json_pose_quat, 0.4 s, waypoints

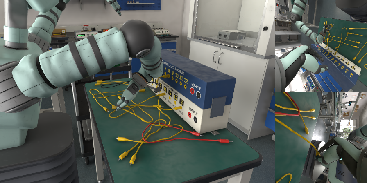R 382 -53 95, -48 42 -76, -66 -75 0, 2, tips 12 29 104, 14 50 106, 6 38 54. L 469 220 433, 55 27 -79, 0 95 32, 8, tips 12 -25 104, 13 -54 105, 6 -37 63. Base. Camera 218 -733 458, 31 87 -39, 94 -34 -1
{"right": {"position": [0.382, -0.053, 0.095], "rotation": [0.121, -0.880, 0.329, 0.321], "gripper": 0.002, "thumb": [0.012, 0.029, 0.104], "index": [0.014, 0.050, 0.106], "middle": [0.006, 0.038, 0.054]}, "left": {"position": [0.469, 0.220, 0.433], "rotation": [0.282, 0.045, 0.945, 0.158], "gripper": 0.008, "thumb": [0.012, -0.025, 0.104], "index": [0.013, -0.054, 0.105], "middle": [0.006, -0.037, 0.063]}, "base": [0.000, 0.000, 0.000]}

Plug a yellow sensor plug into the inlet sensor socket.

{"right": {"position": [0.391, -0.042, 0.098], "rotation": [0.166, -0.820, 0.460, 0.298], "gripper": 0.000, "thumb": [0.011, 0.038, 0.102], "index": [0.015, 0.041, 0.103]}, "left": {"position": [0.469, 0.220, 0.432], "gripper": 0.009, "thumb": [0.012, -0.024, 0.105], "middle": [0.006, -0.036, 0.061]}}
